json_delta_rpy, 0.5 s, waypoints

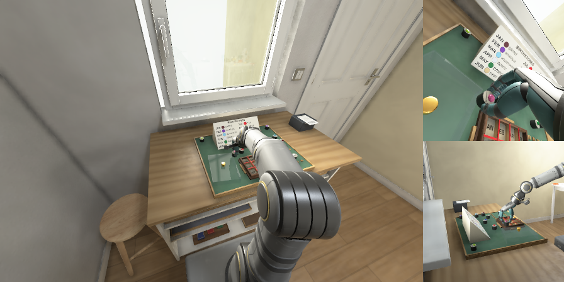R 482 -124 86, 3 -1 -100, 97 -24 3, 21, tips 12 21 104, 18 55 106, 3 53 105. Base. Camera 22 134 569, 75 -22 -63, -28 -96 0

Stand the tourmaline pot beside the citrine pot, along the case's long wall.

{"arm": {"position": {"x": -99.8, "y": -87.8, "z": -10.1}, "rotation": {"roll": 0.0, "pitch": 0.3, "yaw": 0.0}, "grip": 0.07, "thumb": {"thumb_x": 1.7, "thumb_y": 14.7, "thumb_z": -3.9}, "index": {"index_x": -0.7, "index_y": -11.2, "index_z": -3.6}, "middle": {"middle_x": 0.2, "middle_y": -2.8, "middle_z": -1.0}}}
